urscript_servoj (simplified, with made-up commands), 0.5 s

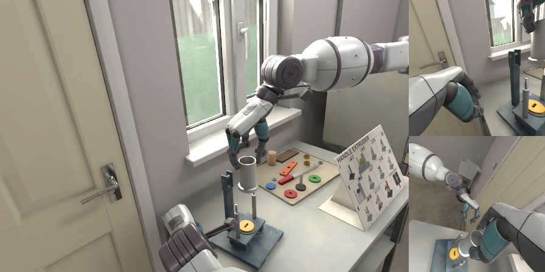R joints 82 65 -64 106 81 -54 -3, 710 -294 284, 1 2 -100, 77 64 2, 25, tips 21 26 153, 22 88 155, 9 55 79. L joints 67 13 -53 70 63 -37 1, 834 -164 116, 0 -48 -88, -79 54 -30, 20, tips 22 -38 153, 30 -78 154, 6 -78 155. Torso joints 491. Base. Camera 575 329 663, 34 -84 -42, -94 -33 -9
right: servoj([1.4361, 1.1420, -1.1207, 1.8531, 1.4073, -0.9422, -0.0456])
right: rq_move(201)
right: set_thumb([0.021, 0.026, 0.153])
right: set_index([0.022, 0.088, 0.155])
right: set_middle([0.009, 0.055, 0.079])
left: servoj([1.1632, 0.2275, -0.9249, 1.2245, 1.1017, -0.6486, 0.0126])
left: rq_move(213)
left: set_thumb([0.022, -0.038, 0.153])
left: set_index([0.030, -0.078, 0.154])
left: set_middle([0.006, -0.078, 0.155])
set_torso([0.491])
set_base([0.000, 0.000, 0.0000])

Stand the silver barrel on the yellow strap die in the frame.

right: servoj([1.3646, 1.1022, -1.1644, 1.8029, 1.3496, -0.8412, -0.0725])
right: rq_move(234)
right: set_thumb([0.023, 0.044, 0.149])
right: set_index([0.024, 0.070, 0.151])
left: servoj([1.1662, 0.2286, -0.9237, 1.2285, 1.1001, -0.6513, 0.0155])
left: set_middle([0.005, -0.078, 0.154])
set_torso([0.490])
